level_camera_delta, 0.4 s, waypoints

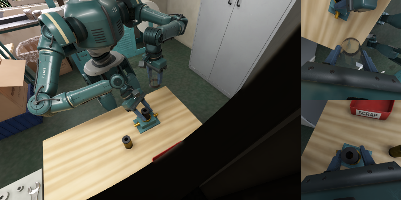R -49 539 376, 56 77 -32, -51 1 -86, 50. L -3 439 520, 0 100 1, -69 -1 73, 58. Base. Camera 622, -4 76 65, 100 6 0

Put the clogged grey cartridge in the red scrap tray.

R502503499500500500480 L500500500500500500492 B500500500
